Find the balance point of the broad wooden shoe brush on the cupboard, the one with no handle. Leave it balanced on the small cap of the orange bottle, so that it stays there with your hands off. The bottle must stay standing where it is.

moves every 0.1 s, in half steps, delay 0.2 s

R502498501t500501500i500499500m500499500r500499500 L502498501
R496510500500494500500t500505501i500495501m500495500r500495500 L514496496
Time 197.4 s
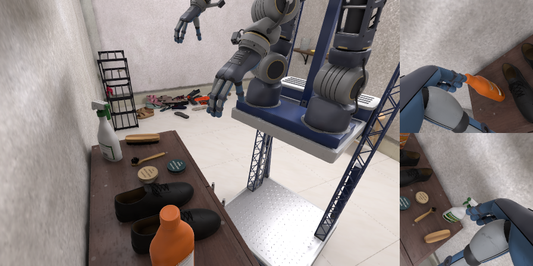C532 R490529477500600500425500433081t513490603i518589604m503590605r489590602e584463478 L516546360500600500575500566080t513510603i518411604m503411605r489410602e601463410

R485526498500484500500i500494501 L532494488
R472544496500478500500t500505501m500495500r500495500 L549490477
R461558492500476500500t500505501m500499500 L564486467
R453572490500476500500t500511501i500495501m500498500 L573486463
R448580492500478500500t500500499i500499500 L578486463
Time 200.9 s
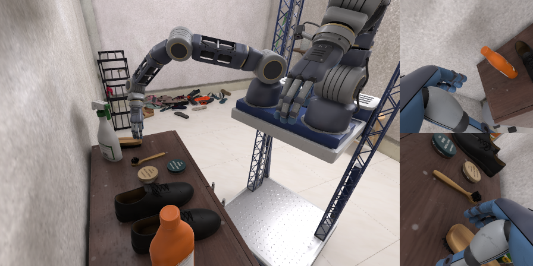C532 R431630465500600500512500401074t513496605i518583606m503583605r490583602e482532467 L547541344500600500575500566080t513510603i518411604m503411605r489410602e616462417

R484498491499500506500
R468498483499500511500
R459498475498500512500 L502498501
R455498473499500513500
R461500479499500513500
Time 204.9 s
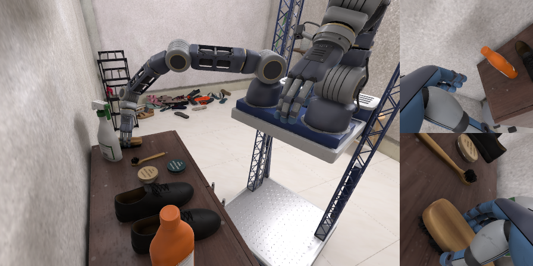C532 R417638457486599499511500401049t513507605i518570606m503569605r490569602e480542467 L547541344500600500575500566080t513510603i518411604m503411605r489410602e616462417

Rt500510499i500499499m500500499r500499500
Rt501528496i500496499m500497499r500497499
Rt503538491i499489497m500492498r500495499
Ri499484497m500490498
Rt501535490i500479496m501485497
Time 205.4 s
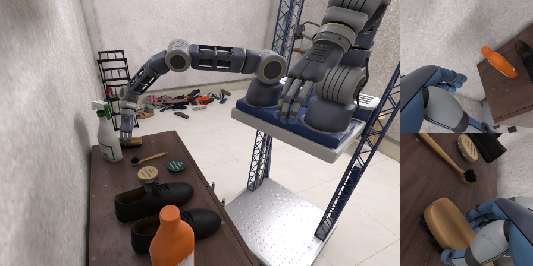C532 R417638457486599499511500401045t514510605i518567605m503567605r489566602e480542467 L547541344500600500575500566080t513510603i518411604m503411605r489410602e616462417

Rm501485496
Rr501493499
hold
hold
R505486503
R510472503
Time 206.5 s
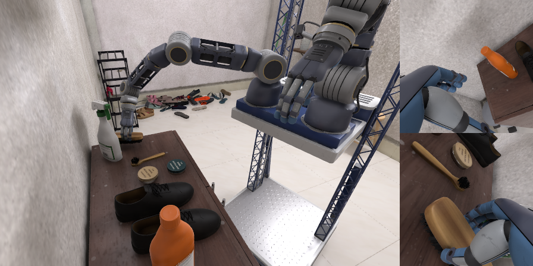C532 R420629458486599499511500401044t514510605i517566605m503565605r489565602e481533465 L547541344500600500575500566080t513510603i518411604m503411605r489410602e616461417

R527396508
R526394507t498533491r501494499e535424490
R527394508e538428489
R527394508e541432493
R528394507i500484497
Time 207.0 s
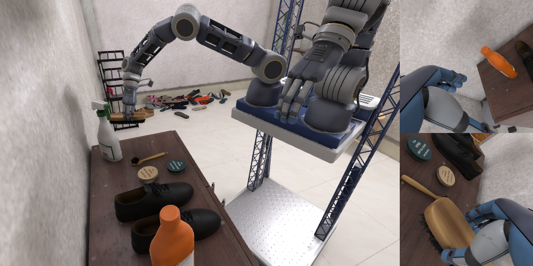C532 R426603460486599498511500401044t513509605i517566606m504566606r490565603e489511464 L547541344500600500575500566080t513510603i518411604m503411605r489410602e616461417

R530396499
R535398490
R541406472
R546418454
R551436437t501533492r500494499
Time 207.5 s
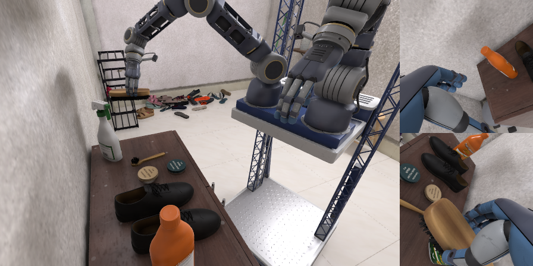C532 R434575460486599499511500401044t512509605i518565606m504565606r490565603e503492462 L547541344500600500575500566080t513510603i518411604m503411605r489410602e616462417

R553454424e561454465
R553472413
R550488406
R548498405
R548500405
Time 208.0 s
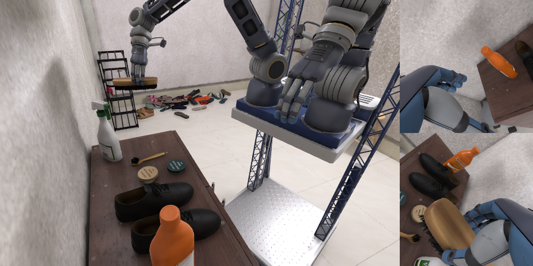C532 R449559439486599499511500401044t512509605i518565606m504565606r490565603e522477453 L547541344500600500575500566080t513510603i518411604m503411605r489410602e616461417

R548502405
R548502405
R548502405
R548502405
R549502404e526498469
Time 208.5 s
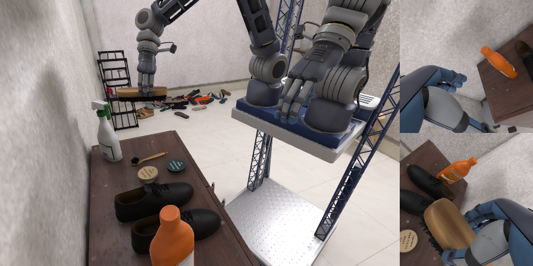C532 R460560415487599499511500401044t512509605i518565606m504565606r490565603e530473448 L547541344500600500575500566080t513510603i518411604m503411605r489410602e616461417

R548502405e526500466
R546504404
R544504403
R543506402
R540506403
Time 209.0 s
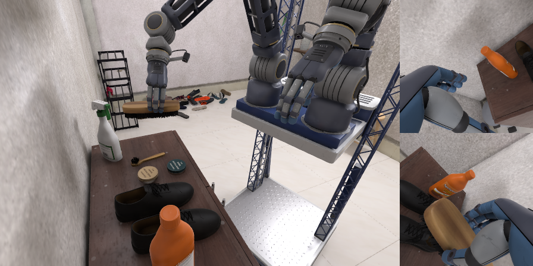C532 R472562389487599499511500401044t512509605i518565606m504565606r490565603e537473440 L547541344500600500575500566080t513510603i518411604m503411605r489410602e616461417

R538506402t502533492
R536506401
R535508400
R530510400e510532441
R528510399e510536437
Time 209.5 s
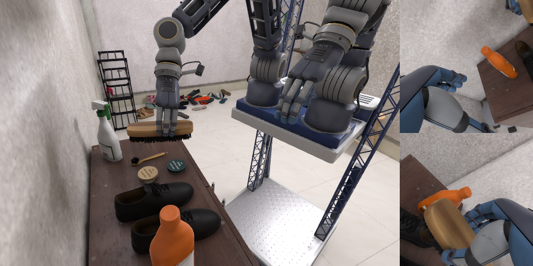C532 R484564358487599499511500401044t513509605i518565606m504565606r490565603e540478426 L547541344500600500575500566080t513510603i518411604m503411605r489410602e616461417

R528510399e509540439
R525512402e506546439
R520514406e505550441
R517510420e504548447
R513508434
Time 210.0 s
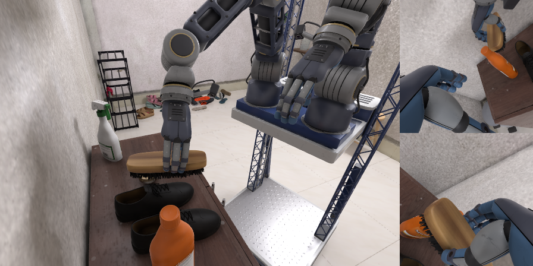C532 R490568333487599499511501401044t513509605i518565606m504565606r490565603e542487412 L547541344500600500575500566080t513510603i518411604m503411605r489410602e616461417

R509506450
R506502464
R504500484
hold
hold
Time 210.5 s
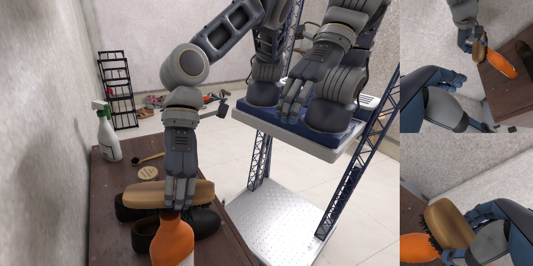C532 R493571316487599499511500401044t513509605i518565606m504565606r490565603e542498402 L547541344500600500575500566080t513510603i518411604m503411605r489410602e616461417

R502496501499500502500
hold
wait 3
R501498503
R500498504
hold
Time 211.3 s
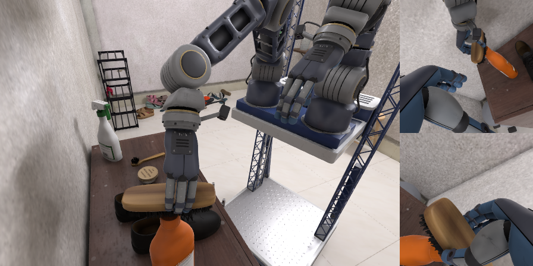C532 R493571315486599499511500401044t513509605i518565606m504565606r490565603e543498401 L547541344500600500575500566080t513510603i518411604m503411605r489410602e616461417

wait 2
R500498500
R498502499
R498506499
R500506500
R499506502
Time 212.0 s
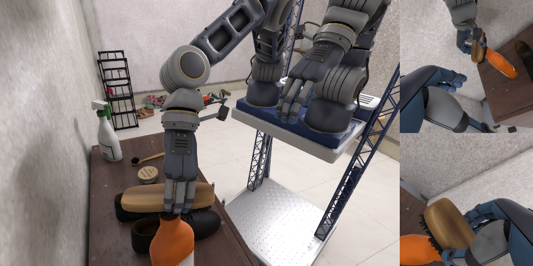C532 R493571315486599499511500401044t513509605i518565606m504565606r490565603e542499401 L547541344500600500575500566080t513510603i518411604m503411605r489410602e616461417

R499508502
R500508500
R502508501
R501508503
R501508503
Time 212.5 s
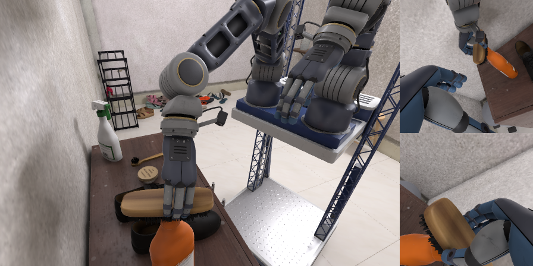C532 R492574315486599499511500401044t513509605i518565606m504565606r490565603e541500400 L547541344500600500575500566080t513510603i518411604m503411605r489410602e616461417

R501508503
R501496503t501535491m500487496
R501496503
hold
hold
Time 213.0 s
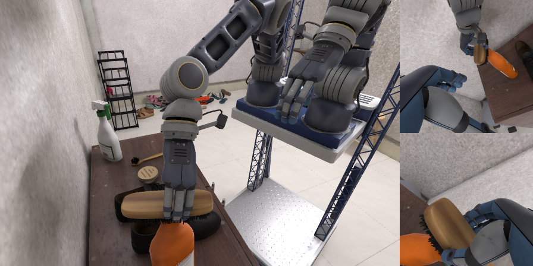C532 R492575315486599498511500401044t513509605i518565606m504565605r490565602e541500400 L547541344500600500575500566080t513510603i518411604m503411605r489410602e616461417

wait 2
Rt500523496i499489498m500492498r501496499
Rt500506500i500497500m500498500r500499500
Rt500499500i500502500m500501500r500502500
Rt500497500i500504500m500504500r500504500
Rt500494500i500507500m500507500r500507500
Rt500484498i500516499m500518499r500516500
Rt500489499i500513500m500514500
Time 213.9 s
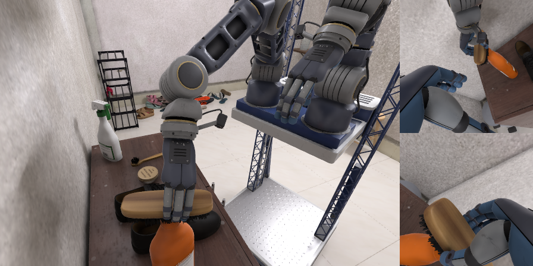C532 R492575315486599499511500401050t513506605i518569606m503568606r490568602e541500400 L547541344500600500575500566080t513510603i518411604m503411605r489410602e616461417

Rt499495500m500508500
hold
hold
R502496501t500501500
R502486501t500501500
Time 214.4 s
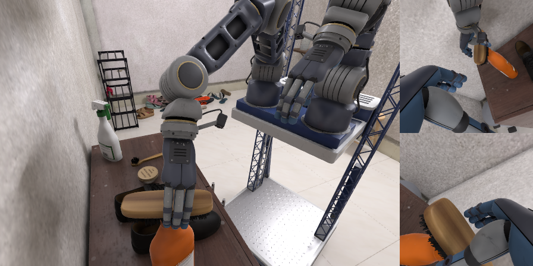C532 R492575315486599499511500401076t512495605i518583606m503583606r490583603e541500400 L547541344500600500575500566080t513510603i518411604m503411605r489410602e616461417

R501474503
R501458503
R503444506
R508428514
R513422526
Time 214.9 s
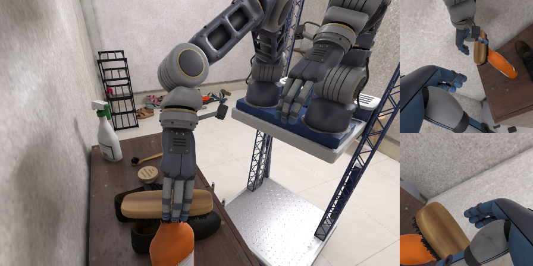C532 R492569315486599499511500401075t512496605i518583606m503583606r490583603e542499401 L547541344500600500575500566080t513510603i518411604m503411605r489410602e616461417

R520432538
R523450545
R521466541
R515478531
R509488516
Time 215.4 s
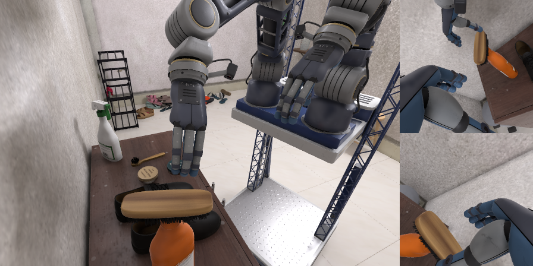C532 R497552323486599498511500401075t512496605i518583606m503583606r490583603e547487410 L547541344500600500575500566080t513510603i518411604m503411605r489410602e616461417

hold
hold
hold
hold
hold
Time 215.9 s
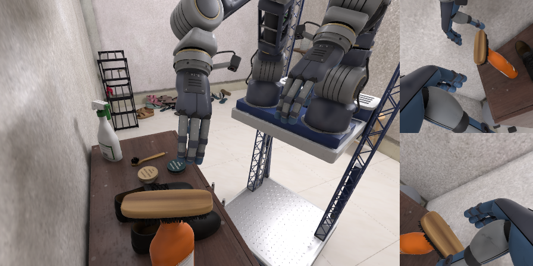C532 R498550326486599499511500401075t512496605i518583606m503583606r490583602e549484413 L547541344500600500575500566080t513510603i518411604m503411605r489410602e616461417

hold
hold
hold
hold
hold
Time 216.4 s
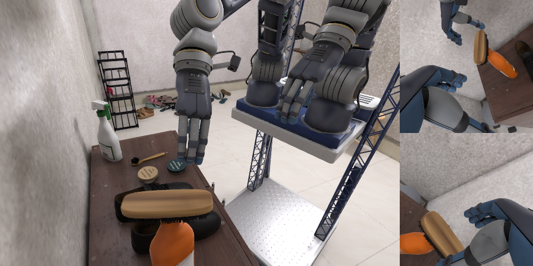C532 R498550326486599499511500401075t512496605i518583606m503583606r490583602e549484413 L547541344500600500575500566080t513510603i518411604m503411605r489410602e616461417

done
